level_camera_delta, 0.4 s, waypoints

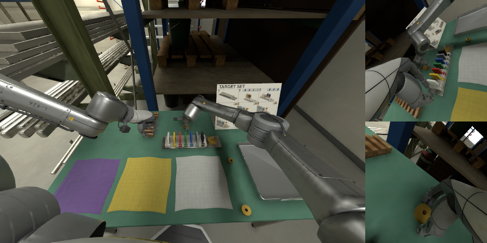R 26 618 595, 0 100 1, -4 -1 100, 56, tips 13 14 134, 25 85 135, 7 85 135, -10 44 72. L -148 433 366, 1 100 -1, -70 0 -71, 7, tips 16 -34 134, 17 -68 135, 7 -47 80, -11 -43 71. Base. Head 10 44. Camera 634, 0 70 72, 100 0 0

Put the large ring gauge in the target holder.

R500501500500500500478t501505500i500492500m500492500r500499499 L501499499501500501501t499500500i500500500m500501499r500500500 B500500500 E500501
